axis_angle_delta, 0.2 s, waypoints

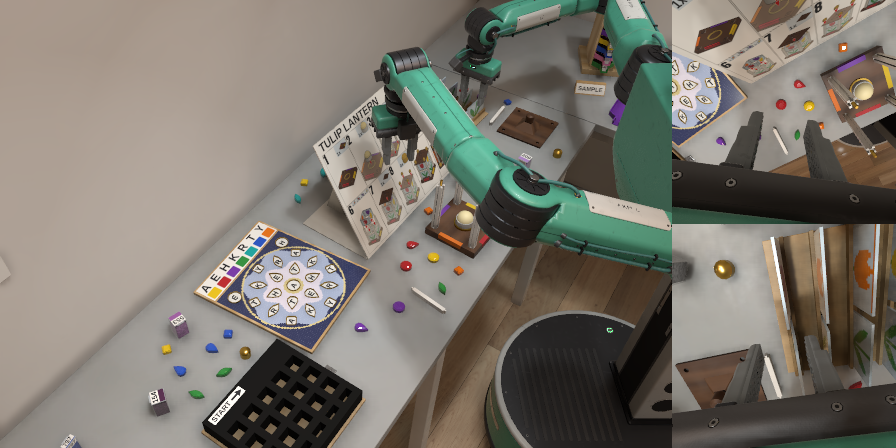R 380 -506 112, -1 0 -100, 79 -61 -1, 40. L 606 -97 263, 0 1 -100, -97 -24 0, 40. Base. Camera 719 954 1176, 1 -68 -73, -100 -1 -1

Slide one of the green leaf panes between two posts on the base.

right position: -0.5 -1.3 -0.4; gripper: 1.9
left position: 0.0 0.0 -0.1
base: 0.0 0.0 0.0
